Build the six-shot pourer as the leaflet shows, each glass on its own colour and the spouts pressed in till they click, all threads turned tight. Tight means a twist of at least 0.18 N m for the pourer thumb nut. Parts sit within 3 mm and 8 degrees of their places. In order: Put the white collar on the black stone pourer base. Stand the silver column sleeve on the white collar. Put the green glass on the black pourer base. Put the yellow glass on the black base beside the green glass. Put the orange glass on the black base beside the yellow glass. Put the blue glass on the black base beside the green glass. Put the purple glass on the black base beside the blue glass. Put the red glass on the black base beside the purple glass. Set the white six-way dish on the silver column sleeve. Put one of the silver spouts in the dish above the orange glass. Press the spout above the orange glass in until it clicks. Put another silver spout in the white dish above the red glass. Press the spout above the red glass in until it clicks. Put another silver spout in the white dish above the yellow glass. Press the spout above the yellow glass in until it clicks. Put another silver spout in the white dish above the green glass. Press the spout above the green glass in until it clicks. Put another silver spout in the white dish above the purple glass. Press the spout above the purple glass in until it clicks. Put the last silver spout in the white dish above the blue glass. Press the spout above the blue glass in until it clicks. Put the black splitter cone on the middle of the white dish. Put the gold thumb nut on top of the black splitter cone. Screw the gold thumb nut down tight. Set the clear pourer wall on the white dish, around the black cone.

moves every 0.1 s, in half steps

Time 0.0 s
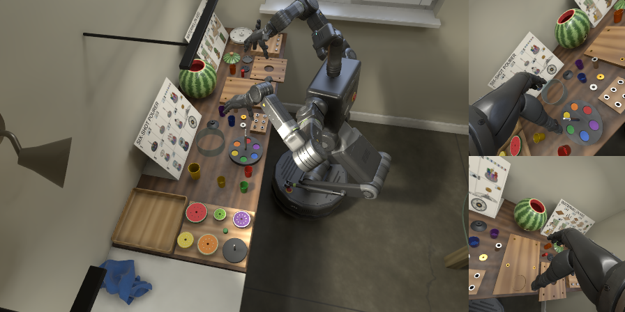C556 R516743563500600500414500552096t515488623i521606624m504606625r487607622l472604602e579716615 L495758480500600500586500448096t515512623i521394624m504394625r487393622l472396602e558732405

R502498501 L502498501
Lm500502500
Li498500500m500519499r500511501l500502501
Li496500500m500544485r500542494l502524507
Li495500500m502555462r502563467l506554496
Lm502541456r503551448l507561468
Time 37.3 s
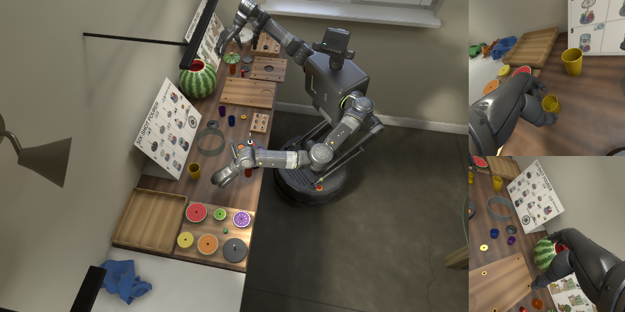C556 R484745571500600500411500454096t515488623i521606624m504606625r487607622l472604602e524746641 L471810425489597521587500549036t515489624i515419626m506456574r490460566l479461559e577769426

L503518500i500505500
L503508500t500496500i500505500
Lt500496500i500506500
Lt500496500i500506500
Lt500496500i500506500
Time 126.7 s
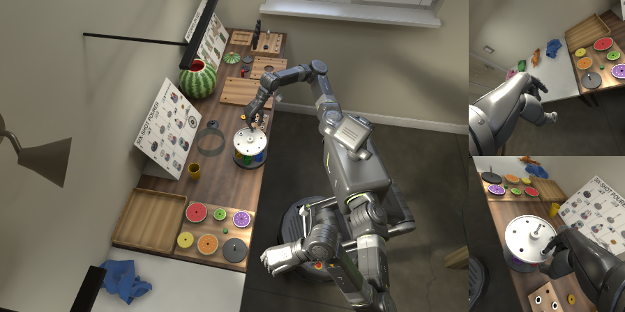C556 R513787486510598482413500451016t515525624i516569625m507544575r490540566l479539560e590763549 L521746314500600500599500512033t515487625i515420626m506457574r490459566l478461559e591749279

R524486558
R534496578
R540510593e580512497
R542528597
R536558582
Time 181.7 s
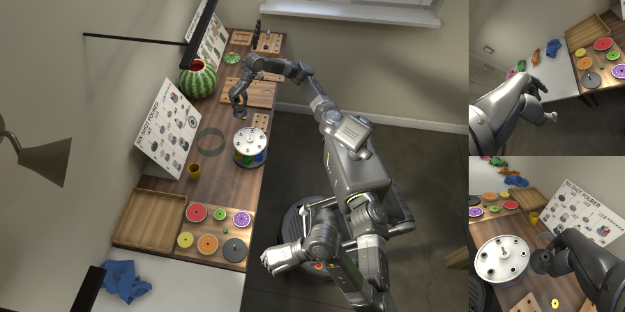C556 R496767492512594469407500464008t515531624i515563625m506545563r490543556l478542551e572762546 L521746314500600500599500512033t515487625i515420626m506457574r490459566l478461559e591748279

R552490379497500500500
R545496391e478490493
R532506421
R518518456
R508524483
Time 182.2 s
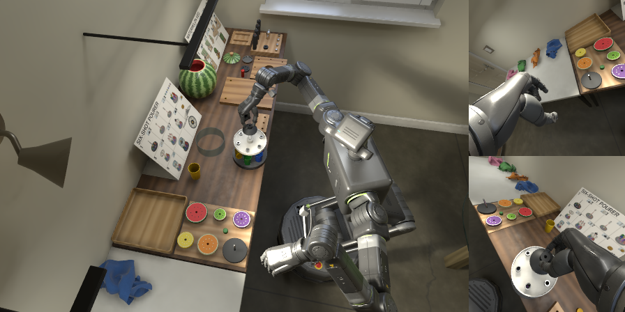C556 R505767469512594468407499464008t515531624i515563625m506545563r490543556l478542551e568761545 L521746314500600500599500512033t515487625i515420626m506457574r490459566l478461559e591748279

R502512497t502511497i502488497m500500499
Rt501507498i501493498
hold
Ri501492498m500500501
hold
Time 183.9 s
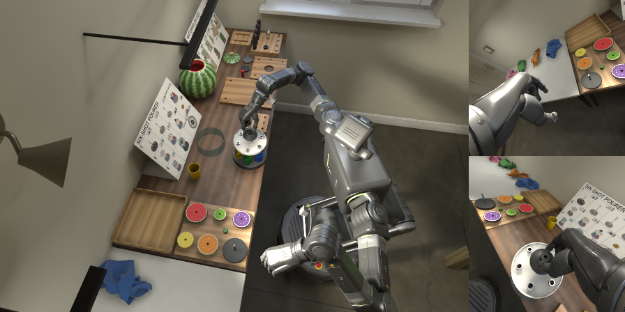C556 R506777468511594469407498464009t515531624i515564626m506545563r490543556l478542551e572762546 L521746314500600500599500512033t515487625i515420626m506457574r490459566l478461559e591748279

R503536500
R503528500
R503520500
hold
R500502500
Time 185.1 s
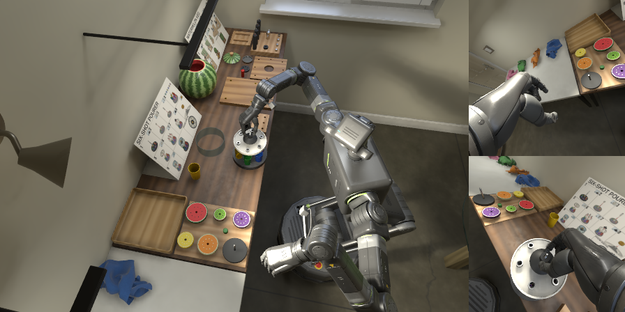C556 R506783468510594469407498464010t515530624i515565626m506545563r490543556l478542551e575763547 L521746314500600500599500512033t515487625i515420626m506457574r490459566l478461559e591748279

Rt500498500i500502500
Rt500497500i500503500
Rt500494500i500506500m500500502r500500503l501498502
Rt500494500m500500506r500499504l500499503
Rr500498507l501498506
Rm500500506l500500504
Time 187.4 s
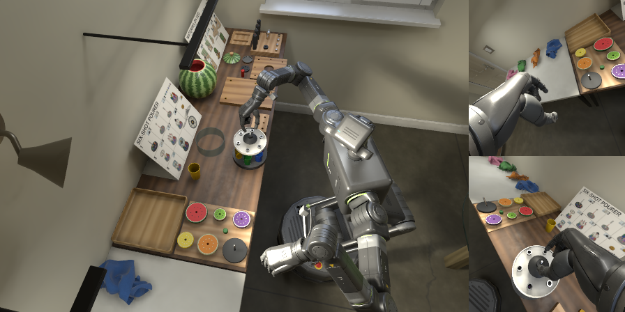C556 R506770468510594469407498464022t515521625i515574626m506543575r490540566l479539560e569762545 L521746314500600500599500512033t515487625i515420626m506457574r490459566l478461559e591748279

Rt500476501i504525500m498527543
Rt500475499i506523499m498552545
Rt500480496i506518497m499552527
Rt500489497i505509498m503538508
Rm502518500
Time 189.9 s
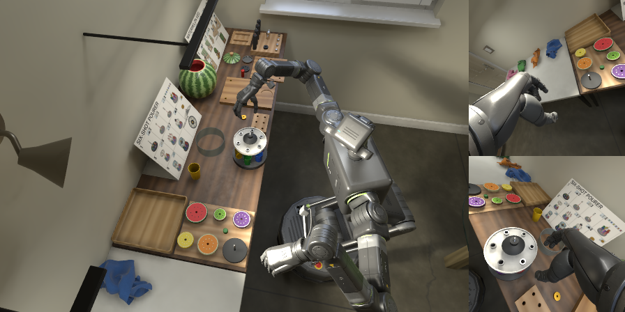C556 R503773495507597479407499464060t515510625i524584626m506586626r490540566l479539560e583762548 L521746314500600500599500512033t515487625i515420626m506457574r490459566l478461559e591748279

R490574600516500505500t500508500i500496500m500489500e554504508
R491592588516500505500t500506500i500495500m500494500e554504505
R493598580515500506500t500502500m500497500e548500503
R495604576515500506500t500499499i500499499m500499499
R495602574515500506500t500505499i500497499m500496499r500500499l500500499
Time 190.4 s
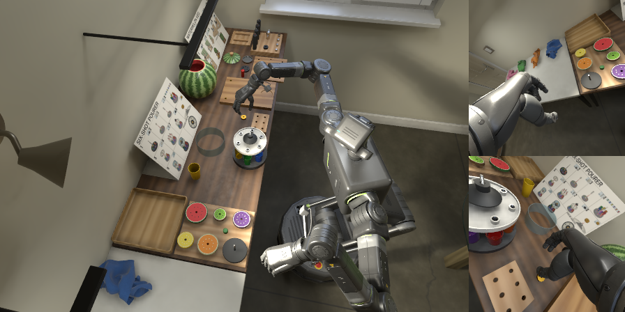C556 R500796518503600492407499463043t515517625i524576625m506576625r490540566l479539560e595762550 L521746314500600500599500512033t515487625i515420626m506457574r490459566l478461559e591748279

R495592566514500505500t500501500i500499500m500499500r500501500l500501500
R495578554512500504500t500501500m500501500
R496560535r500500501
R499544514504500501500m500501500
R500524503l500499500
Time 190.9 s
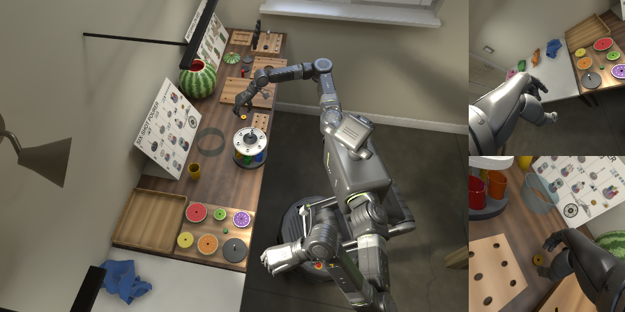C556 R499815530500600499407500463041t515519624i524575625m506575625r490540566l479540560e597761549 L521746314500600500599500512033t515487625i515420626m506457574r490459566l478461559e591748279

hold
hold
hold
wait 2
R500496497
hold
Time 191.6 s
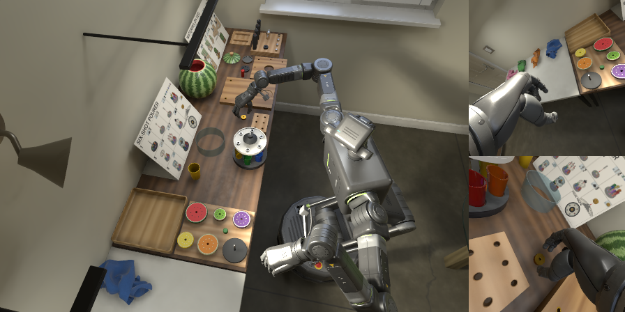C556 R499816530500600500407500463041t515519624i524575625m506575625r490540566l478539560e597761550 L521746314500600500599500512033t515487625i515420626m506457574r490459566l478461559e591748279

hold
hold
R500506500
R500514500500502500500
R503522500
R501524498
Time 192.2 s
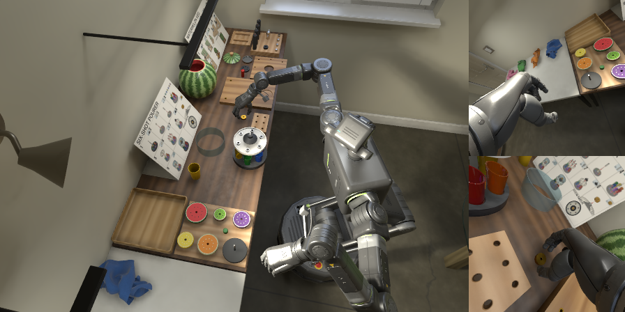C556 R499818530500600500407500464041t515519624i524575625m506575625r490540566l478539560e597761549 L521746314500600500599500512033t515487625i515420626m506457574r490459566l478461559e591748279

R503522500
R500516500
hold
hold
hold
R501498498t500503500i500497500m500497500
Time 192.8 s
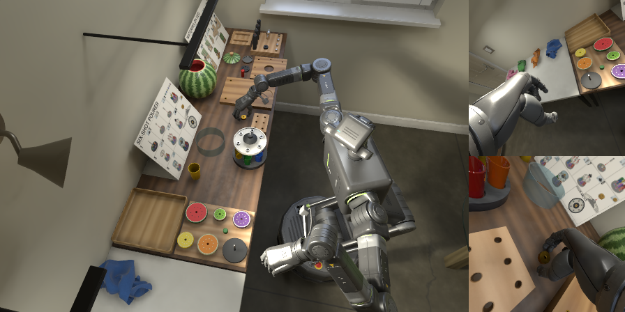C556 R499822530500600500407500464041t515519624i524575625m506575625r490540566l478539560e596761549 L521746314500600500599500512033t515487625i515420626m506457574r490459566l478461559e591748279

Rt500505500i500495500m500495500
R501498498500498500500t500505500i500495500
Rt500505500i500495500m500495500
Rt500504500i500495500m500495500
Rt500504500i500495500m500495500
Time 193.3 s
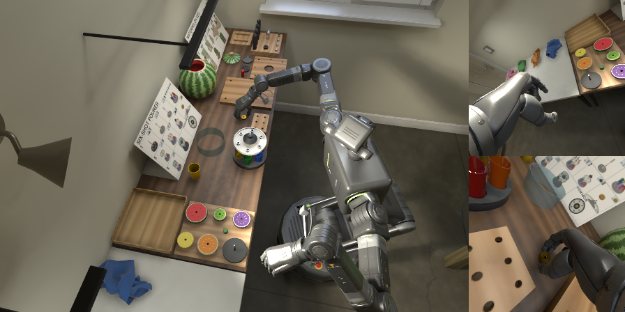C556 R499822530500600500407500463027t515525625i524567626m506567625r490540566l478539560e596761549 L521746314500600500599500512033t515487625i515420626m506457574r490459566l478461559e591748279

Rt500505500i500495500m500495500
Rt500500499i500499500m500495500
Rt500504499i500498499m500499499
Rt501510497i499495498m500498498r500500498l501501498
Rt501515497i499494498m500496498r500500497
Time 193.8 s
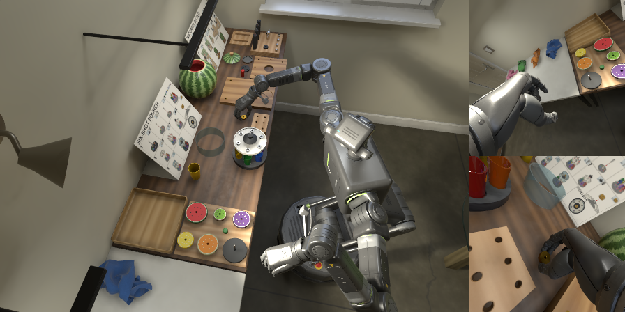C556 R499822530500600500407500463024t515526624i524565625m506565625r490540565l479539559e596761550 L521746314500600500599500512033t515487625i515420626m506457574r490459566l478461559e591748279

Rt501511498i499495499m500496499r500500497l501500497
Rr500500497l500500497
R501486498t501510498i499494499r500500497
R501468496500498500500m499495498r500500497l500500498
R502444484500490503500t501511497i499493498r500500497l501501498
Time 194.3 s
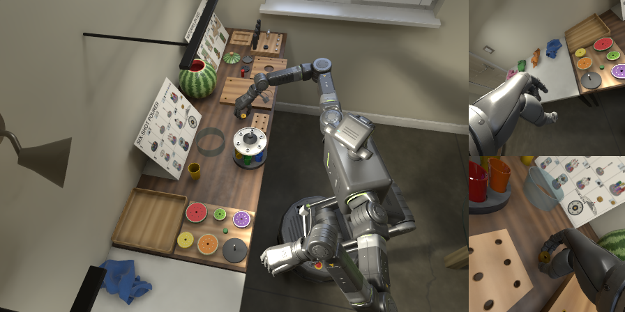C556 R499818529500600500408500462023t515527624i524565626m506565625r490540561l479540555e597761549 L521746314500600500599500512033t515487625i515420626m506457574r490459566l478461559e591748279

R504428468500476500500l501501498
R507414450500462500500m500495498r500501497l500501498
R507400435500450500500t501512497l500500498
R507392428500444500500t501514496i499493498m500494498l500501498
R508388426498442499500r499501499
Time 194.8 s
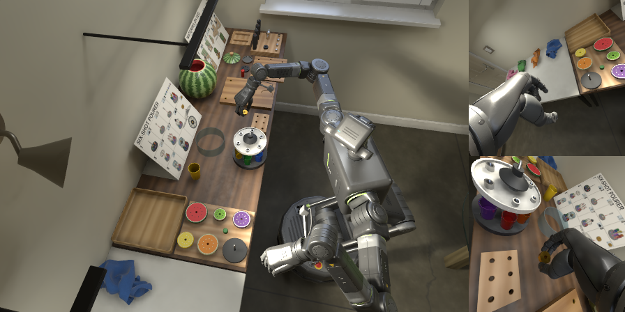C556 R501795515499600500428500431022t515527624i524565625m506565625r490541557l479541552e592762549 L521746314500600500599500512033t515487625i515420626m506457574r490459566l478461559e591748279

R509388424498442499500r499501499l500501499
R509392419500442500500t500513497i499492498
R510406410500440500500
R511424396500438497500r500502499e398488473
R512448384500438497500
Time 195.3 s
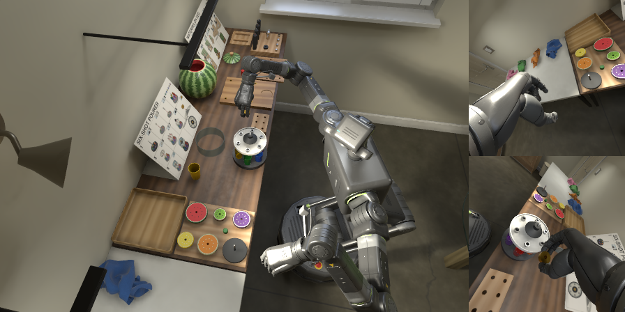C556 R503772493500600500473500404022t515527624i524565625m506565625r490542556l478542551e570762545 L521746314500600500599500512033t515487625i515420626m506457574r490459566l478461559e591748279

R514472378500442500500
R515490384500448500500
R514498398500456500500
R510506430498470499500
R506518465497484500500
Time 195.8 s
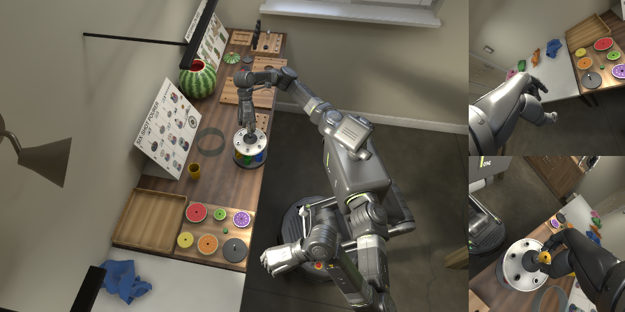C556 R506771468500600500510500401022t515527624i524565625m506565625r490543556l478542551e551760536 L520746314500600500599500512033t515487625i515420626m506457574r490459566l478461559e591748279

R504522488
hold
R502502501500500500500
R502498501
hold
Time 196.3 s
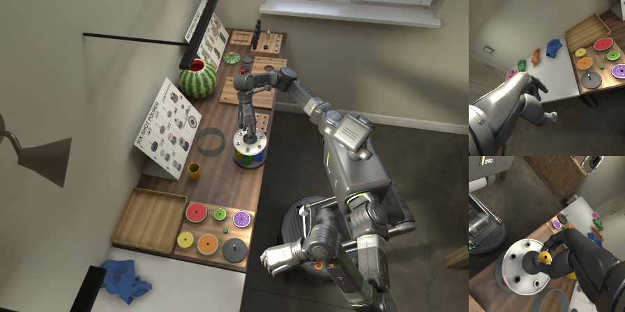C556 R506774468500600499511499401022t515527624i524565625m506565625r490543556l478542551e551761536 L521746314500600500599500512033t515487625i515420626m506457574r490459566l478461559e591748279

hold
hold
R503498502
R503498502
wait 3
R503502502
R503506502
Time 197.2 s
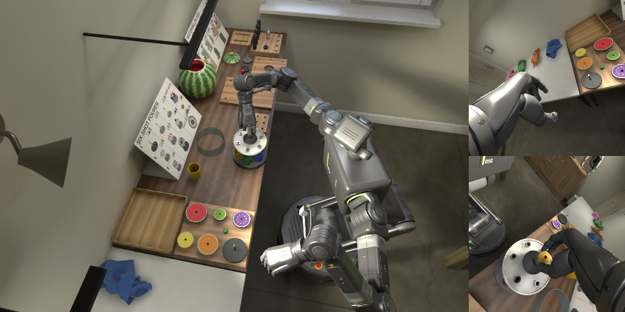C556 R506774468500600499511499401022t515527624i524565625m506565625r490543556l478542551e551761536 L520746314500600500599500512033t515487625i515420626m506457574r490459566l478461559e591748279

R503510502
R502510501
R503510500
R503510500
R503510500
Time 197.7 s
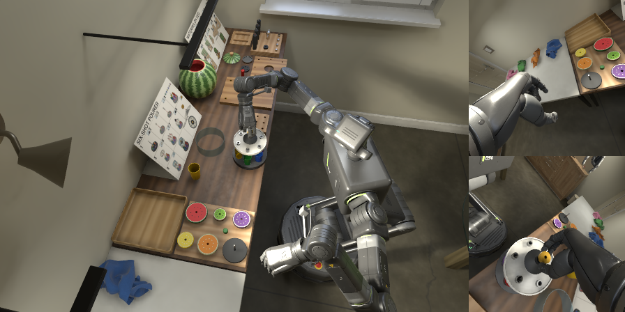C556 R506777468500600499511499401022t514527624i524564625m506565625r490543556l478542551e552762537 L520746314500600500599500512033t515487625i515420626m506457574r490459566l478461559e591748279

hold
hold
Rt502514496
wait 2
R503498500500526500500e520494513
R503498500500554500500
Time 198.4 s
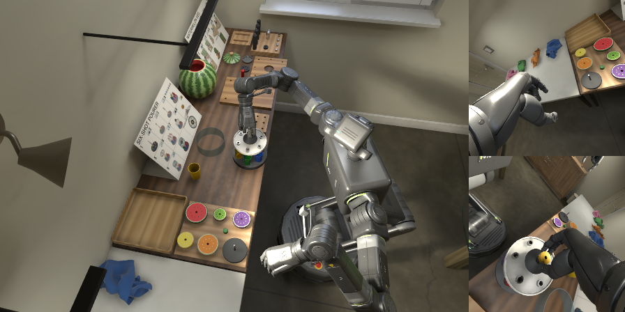C556 R506778468500600500506500400022t514527624i524564625m506565625r490543556l478542551e554762538 L520746314500600500599500512033t515487625i515420626m506457574r490459566l478461559e591749279

R502498501500584500500
R502498501500602500500
R502498501499610502500
R503498500499608502500e530490513
R503498500500606500500
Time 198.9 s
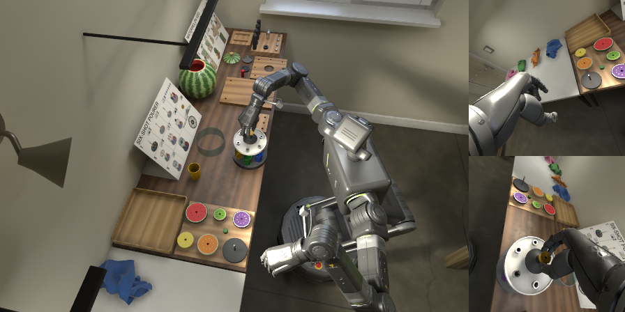C556 R506778468500600500436500423022t514527624i524564625m506565625r490543556l478542551e565761543 L521746314500600500599500512033t515487625i515420626m506457574r490459566l478461559e591749279

R502498501502606501500
R502500501502608501500t504513497
R502500501502610501500e430474463
R502498501500606500500
R503498500500598500500e427450445
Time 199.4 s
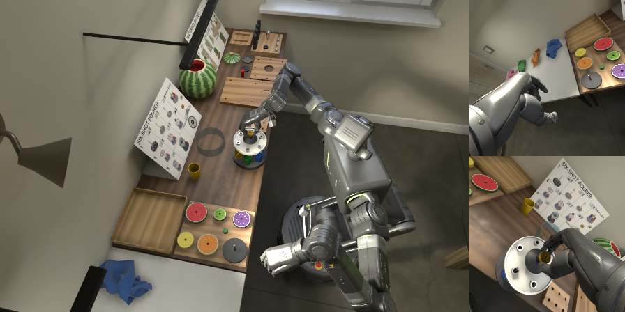C556 R506778468500600500401500513022t515528624i524565626m506565625r490543556l478542551e553756537 L521746314500600500599500512033t515487625i515420626m506457574r490459566l478461559e591748279

R503498500503588500500e443436447 Le500502500
R503498500503582500500e460420450
R503498500501580498500e474408445
R502498501501584498500e485396441
R502498501501596498500e489392429
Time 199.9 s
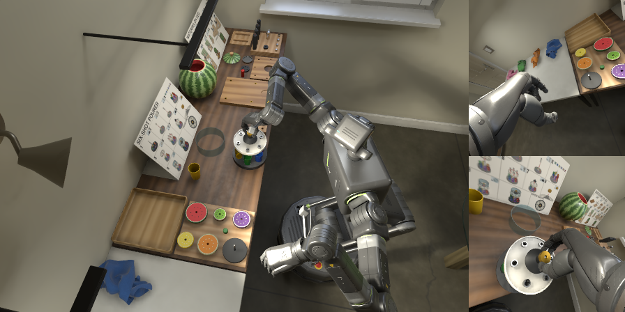C556 R506778468500600500430500571022t515528624i524565626m506565625r490543556l478542551e544736524 L521746314500600500599500512033t515487625i515420626m506457574r490459566l478461559e591748279

R503498500501606498500t501513497i498491497e493392417
R504498501503600500500e499408422
R503498502503584500500e503428432
R503498502500550500500
R503498502500520500500
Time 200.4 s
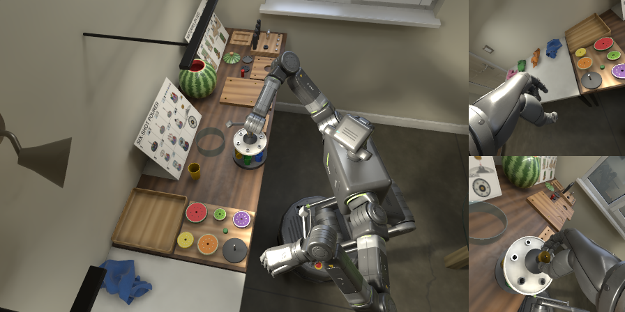C556 R506778468500600501504499600022t516528624i524565625m506565625r490543556l478542551e543716508 L520746313500600500599500512033t515487625i515420626m506457574r490459566l478461559e591748279

hold
hold
hold
R504498501497494500500t500507498i499496499m500497499
R504498501497486500500t500499500i500499500m500499500
R504498501497464500500i500501500m500501500e512502517
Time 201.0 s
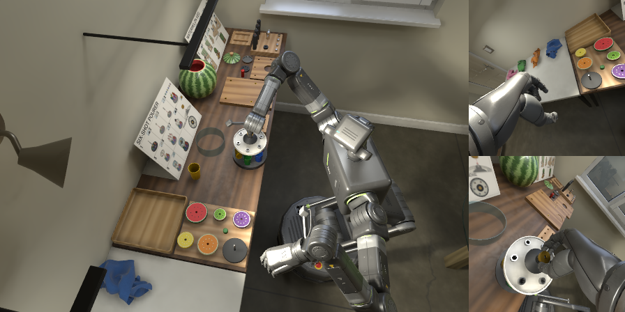C556 R506778468500600500503500600023t516527624i524566625m506565625r490543556l478542551e544716508 L520746314500600500599500512033t515487625i515420626m506457574r490459566l478461559e591748279

R503498500500440500500t499498500i500501500m500502500
R502498501500412500500t499498500i500502500m500503500
R502500501500390500500t500497500i500502500m500503500e543532573
R500498503500378500500t500495500i500505500m500506500r500498503l500499503
R502498501499376502500t500496500r500497504
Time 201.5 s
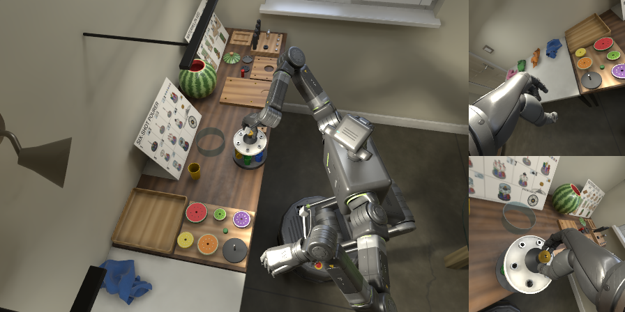C556 R506778468501600500440500580030t516524624i524569626m506568625r490543556l478542551e552722522 L521746314500600500599500512033t515487625i515420626m506457574r490459566l478461559e591748279

R502498501499376502500r500498506l501498506
R503498502499378502500
R502498504500382500500m501500500l500500503
R500498503499388502500r500500502l500500502
R500498503497392500500r500500502l500500502
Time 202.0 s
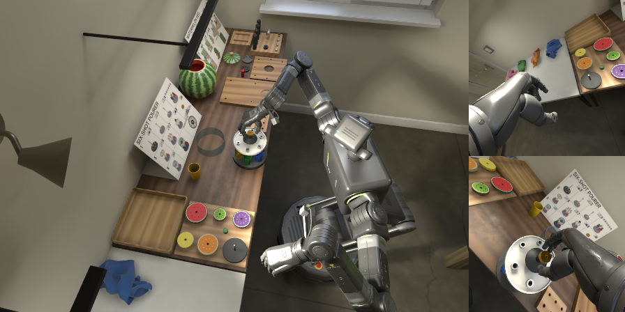C556 R506778468501600501402501479037t515520624i524573626m506573625r490540563l478540557e567745542 L521746314500600500599500512033t515487625i515420626m506457574r490459566l478461559e591748279

R500498503497392500500r500500502
R500498500498394499500r500500502
R500498500498396499500e490500497
R500498500498394499500
R500498500499390502500
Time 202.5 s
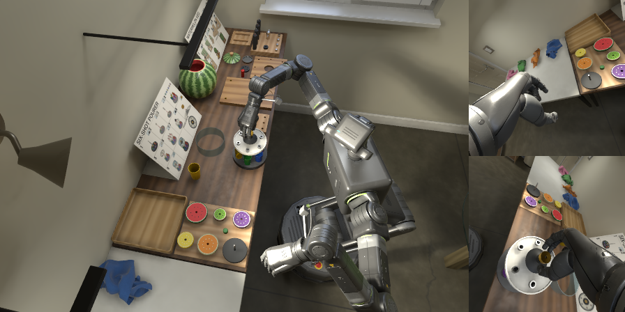C556 R506778468501600501459501409037t515520624i524573626m507573625r490540566l478540559e567749543 L521746314500600500599500512033t515487625i515420626m506457574r490459566l478461559e591748279

R500500500499392502500
R500498500497402500500e441478465
R500498500498428499500
R502498501500462500500
hold
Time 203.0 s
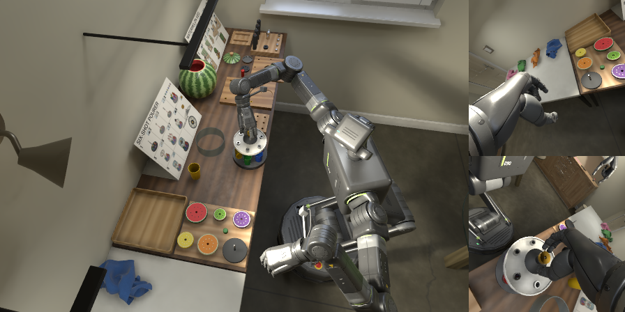C556 R506778468500600500528500404037t515520624i524573626m507573625r490540566l479540559e555746536 L520746314500600500599500512033t515487625i515420626m506457574r490459566l478461559e591748279

R504498501500498500500
R503498500
hold
hold
R502498501
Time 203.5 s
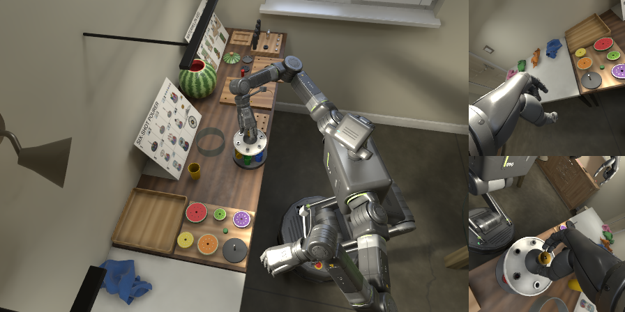C556 R506778468501600500529500404037t515520624i524573626m507573625r490540566l479540559e555746536 L520746314500600500599500512033t515487625i515420626m506457574r490459566l478461559e591748279

R502498501502502501500t500505500i500494500m500495500
R502498501502506501500
R503498500500520500500t499505500i500494500m500495500
R502498501500540500500t499504500m500496500
R503498502499564502500t500505499i499497499m500498499
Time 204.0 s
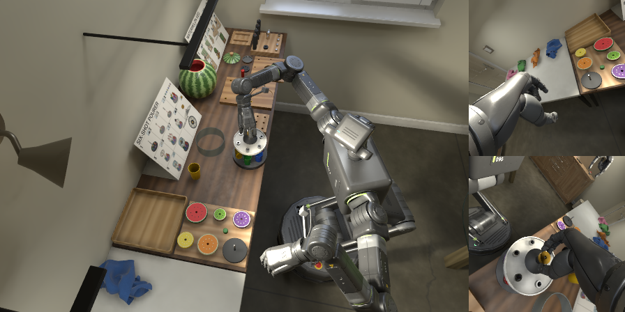C556 R506778468501600500519500402027t515525625i524567626m507568625r490540566l479540559e557747538 L520746314500600500599500512033t515487625i515420626m506457574r490459566l478461559e591748279

R503498502499588502500t501511497i499495498m499496498r500500497l500500498e560518533
R503498500500602500500t502512497i499494498m499495498l501500497
R503496500500602500500t502510497r500500497
R501496498499598502500t502511497i499492498m500493498r500500497l501501498
R501496498499596502500l500500498
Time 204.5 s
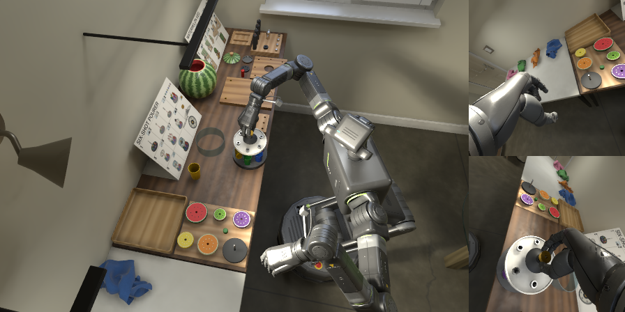C556 R506779468500600500438501422022t514528624i524565625m506566625r490540562l479540556e569751544 L521746314500600500599500512033t515487625i515420626m506457574r490459566l478461559e591748279

R500496500500594500500r500500497l500500498e504480498
R502496501500596500500m500494498l500500498
R502496501500598500500i499493499r500501497l500501498
R502496501500602500500t501510498m500495499l500501498
R502496501500606500500t501509498i499493498r500501498l500501498
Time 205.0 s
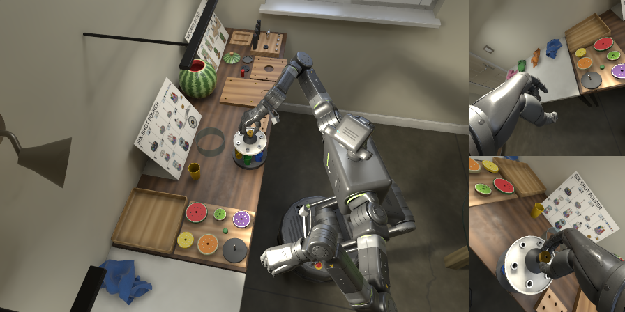C556 R506778468500600500400500494022t515528624i524565626m506566625r490541558l478541553e565742540 L521746314500600500599500512033t515487625i515420626m506457574r490459566l478461559e591748279

R503498500500610500500t501508498i499494498r500501498l500501498
R503498500500612500500t500506499i499495499m500497499
R502498501500616500500t500505499i499496499m500498499r499501499e435422411
R502498501500618500500t500504499
R502498501501618498500t501504499i499497499r500501501l501500501e450440410
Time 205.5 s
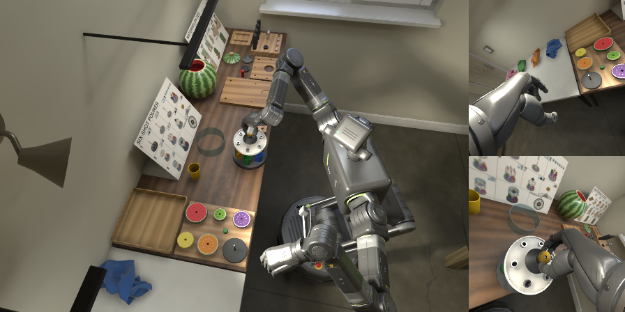C556 R506778468500600499440500580023t514527624i524565626m506566625r490542556l478542551e549724521 L520746314500600500599500512033t515487625i515420626m506457574r490459566l478461559e591748279

R504498501501608498500t501503499r500500502l501499502e467444418
R504496501502594501500t501504499e482450431
R504496501502568501500t501505499i499496499
R503498502500536500500t500507499i499495499m500497499
R503498502i499494499m500496499r500501499l500501499
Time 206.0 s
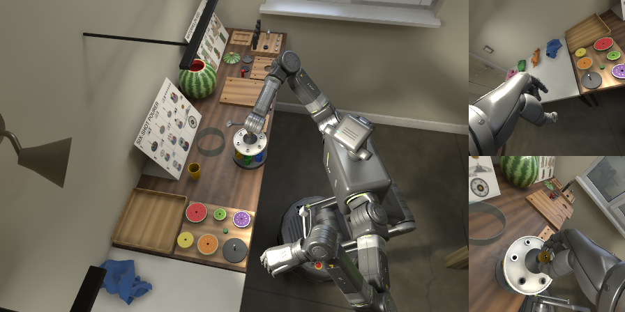C556 R506778468500600501506499600023t515527624i524566626m506566625r490542558l479541553e544715507 L520746314500600500599500512033t515487625i515420626m506457574r490459566l478461559e591748279

Rr500501498
Ri499495499m500497499
Rt500505499i499497499m500498499
R502498501500494500500t500502500i500499500m500499500r500500501
R502498501500488500500t500499500i500501500m500501500
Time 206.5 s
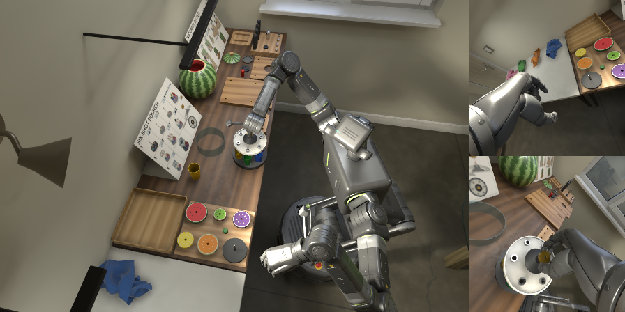C556 R506778468500600501505499600024t515527625i524566626m507566625r490543557l478542552e543715507 L521746314500600500599500512033t515487625i515420626m506457574r490459566l478461559e591748279

R502498501497468500500t500499500i500501500m500501500
R503498502497444500500t500498500i500502500m500502500e521504528
R503498502499414502500t500497500i500502500m500503500
R502498501500392500500t500495500i500506500m500505500r500499501l500499501
R502498501500380500500r500500503l500500503e553548590
